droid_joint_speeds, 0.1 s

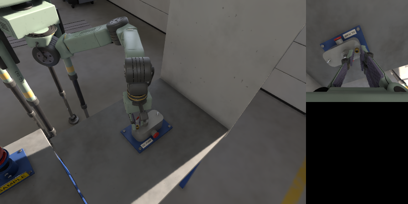R joints -39 109 83 83 72 99 -8, 778 -51 948, 0 0 -100, -62 -78 0, 17. Torso joints 589. Base. Camera 1012 -368 1501, -32 59 -74, 83 55 7

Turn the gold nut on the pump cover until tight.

[-0.02, 0.17, 0.20, 0.00, -0.20, -0.17, -2.19, 0.86, 0.000, 0.000, 0.000, 0.00]
